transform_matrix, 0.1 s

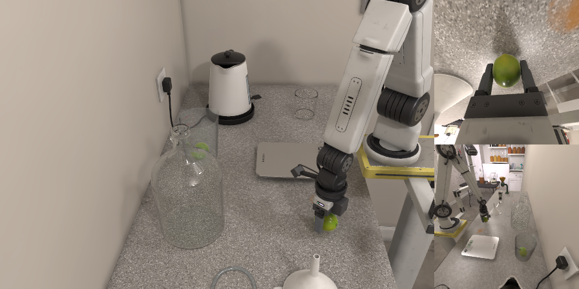R 288 191 33, 0 0 -100, -61 -79 0, 45. Camera 430 843 720, 13 -80 -58, -99 -13 -5
matrix: 0.793 -0.609 0.003 0.288 -0.609 -0.793 0.000 0.191 0.003 -0.002 -1.000 0.033; gripper: 0.045

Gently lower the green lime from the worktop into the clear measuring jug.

matrix: 0.793 -0.609 0.003 0.299 -0.609 -0.793 -0.001 0.182 0.003 -0.001 -1.000 0.070; gripper: 0.043
